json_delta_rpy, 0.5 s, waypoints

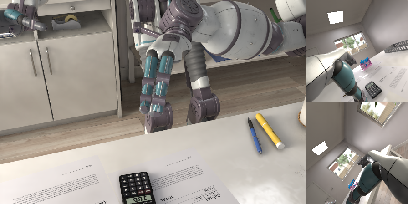R 235 -543 206, 90 42 7, 41 -90 17, 119, tips 21 -14 152, 30 130 154, 6 130 155. L 587 -295 149, 52 -37 -77, -72 29 -63, 119, tips 21 13 152, 30 -124 155, 6 -130 154. Camera 1090 -459 520, -79 26 -56, 31 95 0

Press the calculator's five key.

{"done": true}
